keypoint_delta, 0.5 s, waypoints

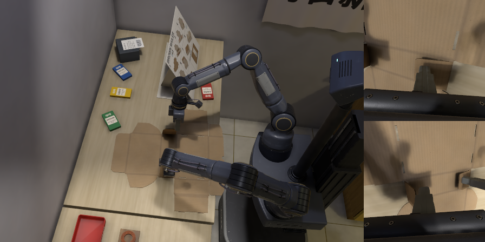R 59 1383 949, -1 96 -29, -3 -29 -96, 0. L 28 1453 789, 1 93 37, -3 37 -93, 0. Base. Camera 1485, 5 81 58, 100 -6 0

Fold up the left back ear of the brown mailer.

R591496575503506539502510529 L583458524499506475499510476 B500500500
